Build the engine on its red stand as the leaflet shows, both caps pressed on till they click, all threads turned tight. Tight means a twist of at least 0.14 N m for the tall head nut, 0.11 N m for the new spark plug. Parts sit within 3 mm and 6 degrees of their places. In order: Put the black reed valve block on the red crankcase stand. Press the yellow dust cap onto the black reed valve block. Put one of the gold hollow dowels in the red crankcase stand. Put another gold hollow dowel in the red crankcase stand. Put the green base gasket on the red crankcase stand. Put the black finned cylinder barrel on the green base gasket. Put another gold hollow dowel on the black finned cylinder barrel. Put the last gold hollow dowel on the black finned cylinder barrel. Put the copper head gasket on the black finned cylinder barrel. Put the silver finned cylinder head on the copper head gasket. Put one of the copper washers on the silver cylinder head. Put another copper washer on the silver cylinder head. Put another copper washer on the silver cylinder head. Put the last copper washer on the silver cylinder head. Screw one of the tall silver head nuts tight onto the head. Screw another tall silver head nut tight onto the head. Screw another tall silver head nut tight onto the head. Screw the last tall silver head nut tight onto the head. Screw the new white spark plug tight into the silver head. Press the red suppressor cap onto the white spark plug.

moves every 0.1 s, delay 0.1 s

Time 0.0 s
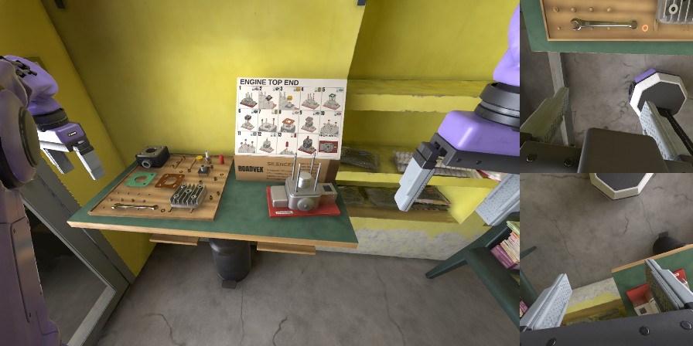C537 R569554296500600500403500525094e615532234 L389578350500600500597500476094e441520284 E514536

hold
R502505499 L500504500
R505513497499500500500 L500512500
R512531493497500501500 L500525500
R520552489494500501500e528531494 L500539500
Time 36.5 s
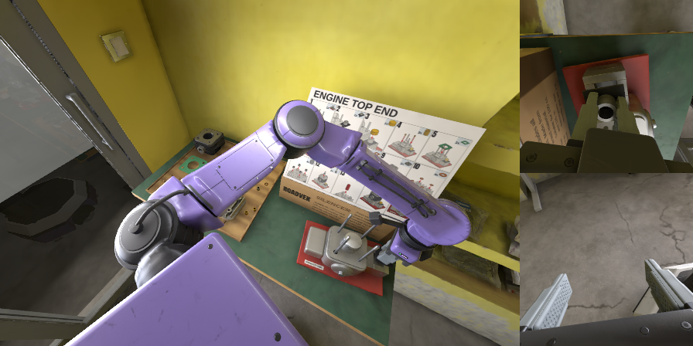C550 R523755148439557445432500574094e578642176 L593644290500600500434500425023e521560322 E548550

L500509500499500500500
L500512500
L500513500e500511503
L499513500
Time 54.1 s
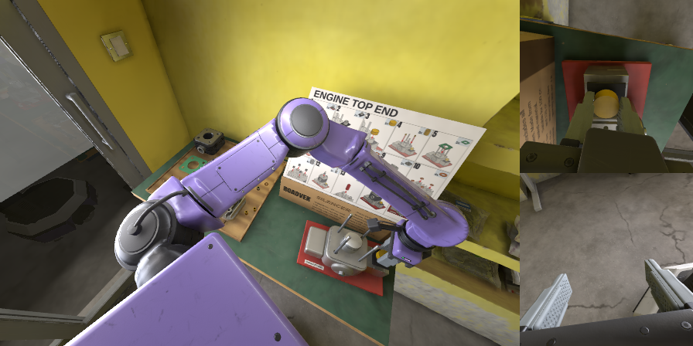C550 R523754148439557445432500574094e579642176 L592646290500600500449500414032e522558320 E548550

hold
hold
hold
hold
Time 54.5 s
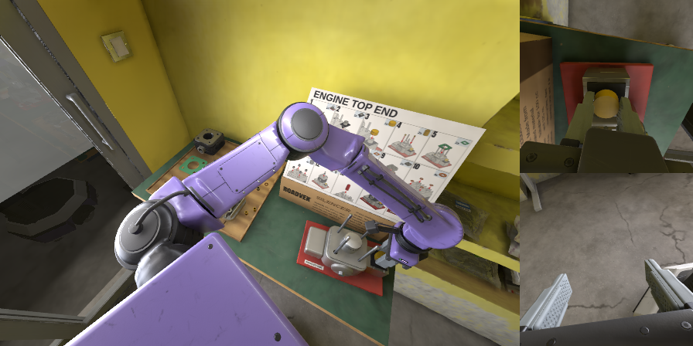C550 R523755148439557445432500574094e578642176 L593649290500600500449500414032e522560321 E548550

L500500500500500500511
hold
hold
hold
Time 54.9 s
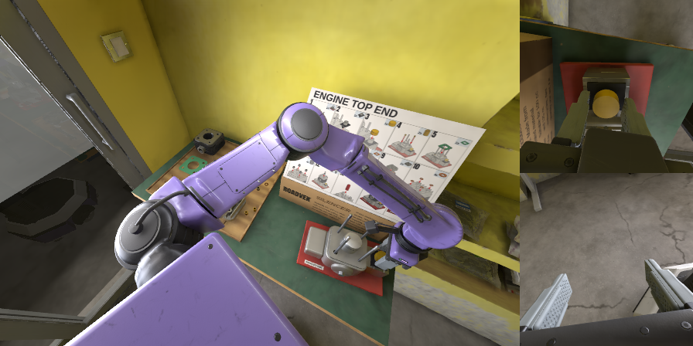C550 R523755148439557445432500574094e578642176 L593649290500600500449500414043e522560321 E548550

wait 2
L500493500
L500484500
L500467500
L499451500e490476501
L499434500e487469500
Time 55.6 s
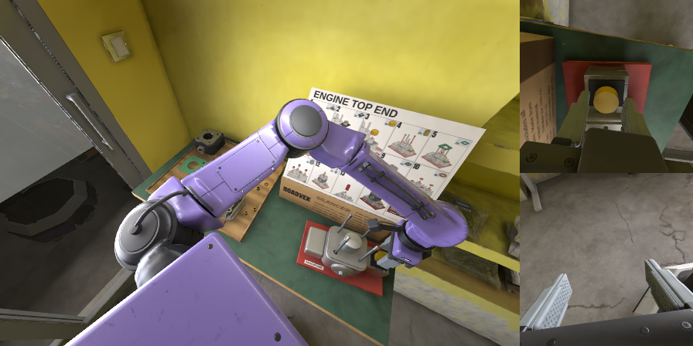C550 R523755148439557445432500574094e578642176 L593645290500600500449500414043e521558321 E548550

L498424501e484465498
L492424503500501501500e481463498
L484430507501501502500e477466501
L467447514502502504500e469470510
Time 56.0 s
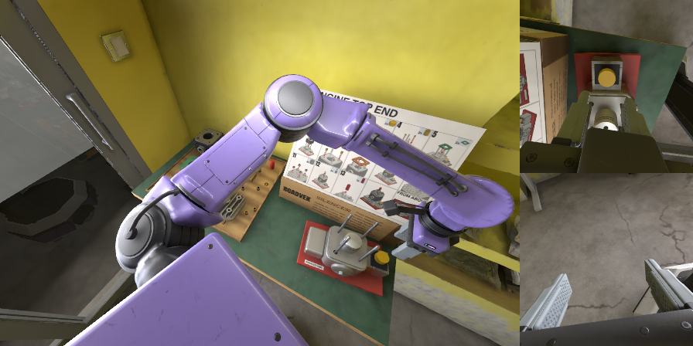C550 R523755148439557445432500574094e578642176 L592622291501600500449500414043e516547321 E548550

L452463521502502505479e460474518
L436481528503503506500e450479525
L426493533504503507500e443485528
L421505534504504507500e441492529
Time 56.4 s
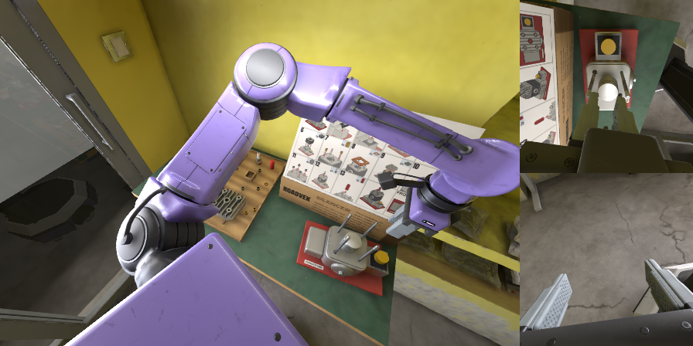C550 R523755149439557445432500574094e578642176 L579608296497600502447500415022e504538326 E548550

L421515534504504508500e441499527
L424526532504504508500e445506526
L427535532504503508500e448513524
L429542531504503507500e450519522
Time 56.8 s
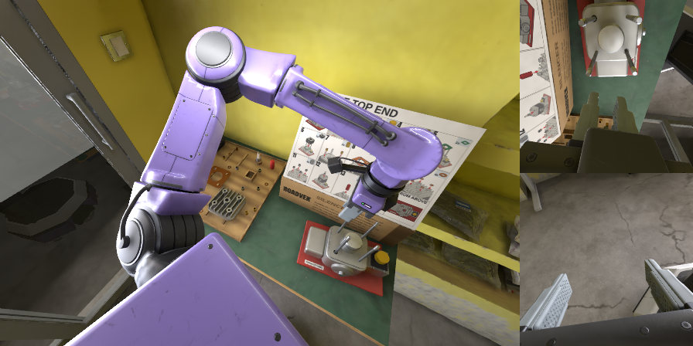C550 R523755148439557445432500574094e579642176 L555611307490599507444501417022e485536335 E548550

L429546530504503507500e450523520
L429548529504503507500e449528518
L430548529505504506500e448531515
L430548529505504506500e445536512
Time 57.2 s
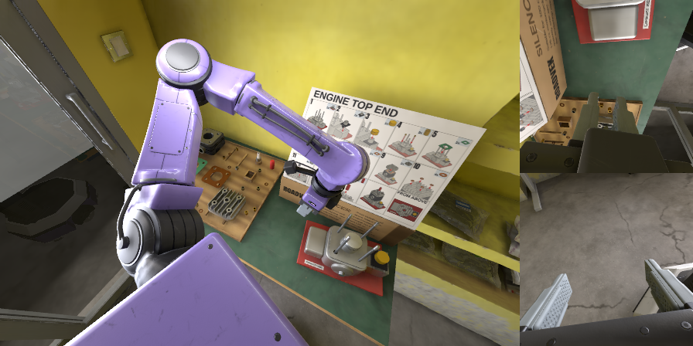C550 R523754148439557445432500574094e579642176 L533625317484598512441500419022e469543342 E548550

L431548529505504506500e443539507
L432548528504503506500e439544502
L434546527504503506500e437548495
L443539523504502505500e442545490
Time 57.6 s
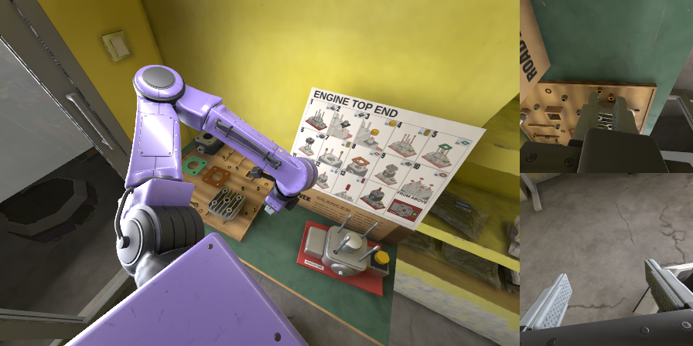C550 R523755148439557445432500574094e578642176 L511640326479596517438500422022e450555345 E548550

L454533518503502505500e453540488
L470531511e473528492
L482530506e492514498
L492523503501501501500e502505501
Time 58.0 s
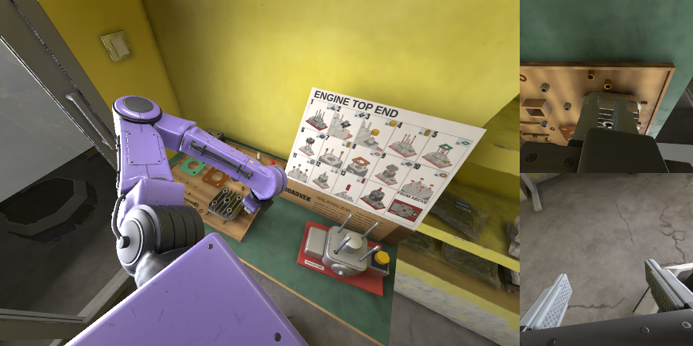C550 R523755148439557445432500574094e579642176 L495652333475595521436500423022e434569342 E548550

Le503501501
hold
L499501500
hold
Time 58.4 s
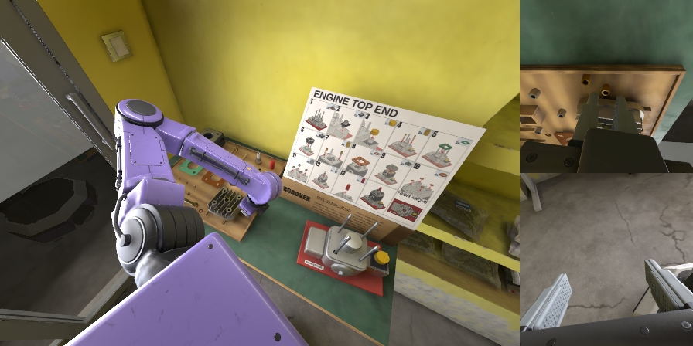C550 R523754148439557445432500574094e579642176 L493657334474594522436500424022e434570342 E548550

hold
L500508501501492501496
L501515502501485501500
L501520502501485501500
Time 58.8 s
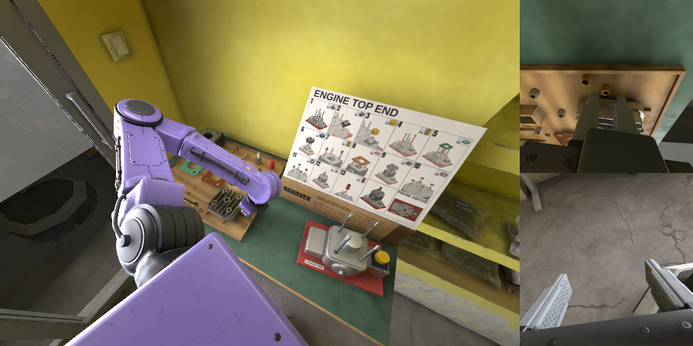C550 R523754148439557445432500574094e579642176 L493657334474594521437500423022e434569342 E548550

L501520501
L500517501
L500513500
L500508500
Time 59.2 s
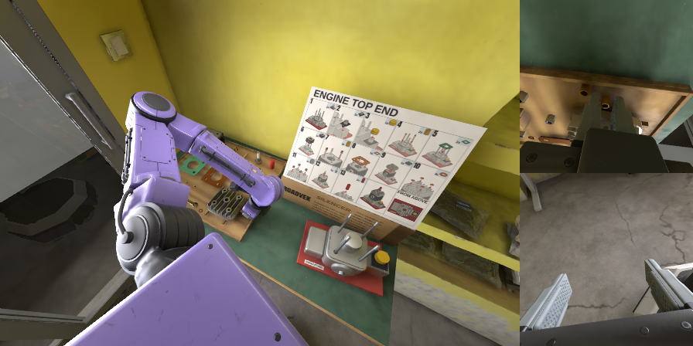C550 R523754148439557445432500574094e579642176 L493664334470594519447500415018e441567345 E548550

hold
hold
hold
L500500500499500500482
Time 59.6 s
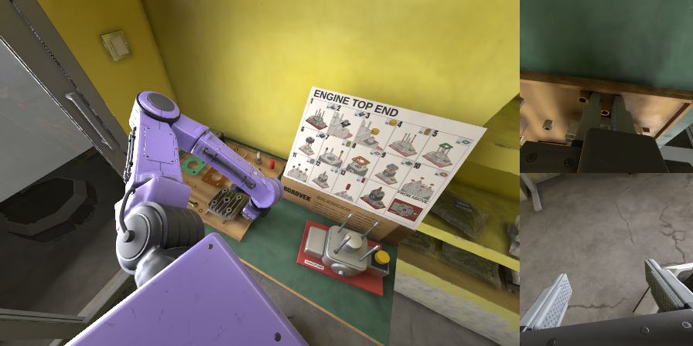C550 R523754148439557445432500574094e579642176 L493666335471594519447500415018e443567345 E548550

hold
L500500500
hold
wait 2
L501487499
